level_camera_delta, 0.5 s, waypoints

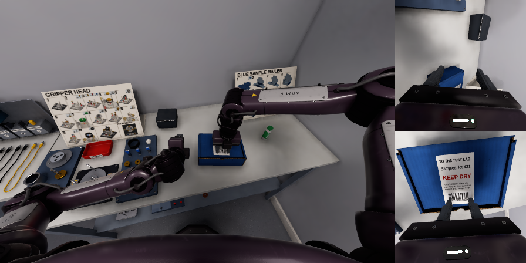R 120 531 342, 0 100 0, 100 0 -1, 40. L -72 468 324, 2 64 77, 1 -77 64, 80. Base. Head 0 49. Camera 625, 0 75 66, 100 0 0

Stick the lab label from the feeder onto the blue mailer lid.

R516465502499512501540 L500500500500500500500 B500500500 E500500
